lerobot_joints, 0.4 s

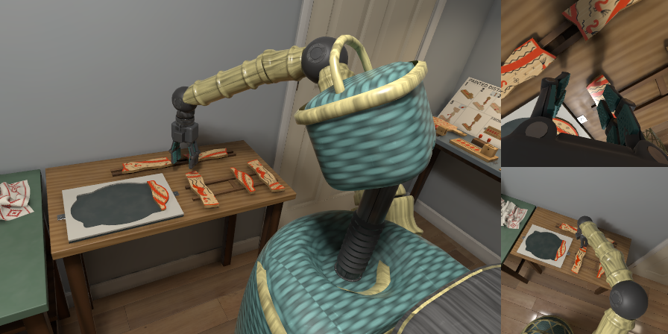R joints 132 7 30 83 -32 -59 86, 838 -41 856, -1 -1 -100, -78 -63 1, 60. Torso joints 443. Base. Camera -160 361 1516, 70 -49 -53, -51 -85 12
{"j1.pos": 131.6, "j2.pos": 6.8, "j3.pos": 30.4, "j4.pos": 83.2, "j5.pos": -31.7, "j6.pos": -59.2, "j7.pos": 85.9, "grip.pos": 53, "t1.pos": 443.4, "forward.pos": 0.0, "left.pos": 0.0, "turn_left.pos": 0.0}

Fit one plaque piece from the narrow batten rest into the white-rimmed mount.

{"j1.pos": 128.8, "j2.pos": 7.5, "j3.pos": 22.5, "j4.pos": 74.2, "j5.pos": -25.7, "j6.pos": -60.5, "j7.pos": 102.7, "grip.pos": 54, "t1.pos": 444.2, "forward.pos": 0.1, "left.pos": 0.0, "turn_left.pos": 0.0}
